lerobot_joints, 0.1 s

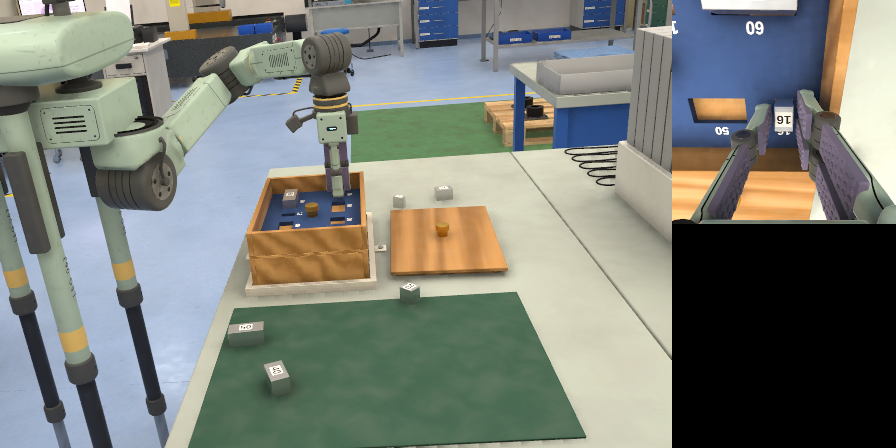R joints -72 109 68 121 62 97 126, 594 41 946, 0 0 -100, 0 100 0, 23. Torso joints 577. Base. Camera 654 -1160 1357, -5 92 -38, 100 3 -8
{"j1.pos": -72.4, "j2.pos": 109.4, "j3.pos": 68.1, "j4.pos": 120.5, "j5.pos": 62.2, "j6.pos": 97.4, "j7.pos": 126.0, "grip.pos": 19, "t1.pos": 576.6, "forward.pos": 0.0, "left.pos": 0.0, "turn_left.pos": 0.0}

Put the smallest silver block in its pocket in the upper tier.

{"j1.pos": -72.3, "j2.pos": 110.4, "j3.pos": 66.6, "j4.pos": 119.2, "j5.pos": 60.7, "j6.pos": 98.6, "j7.pos": 125.9, "grip.pos": 25, "t1.pos": 576.8, "forward.pos": 0.1, "left.pos": 0.0, "turn_left.pos": 0.0}
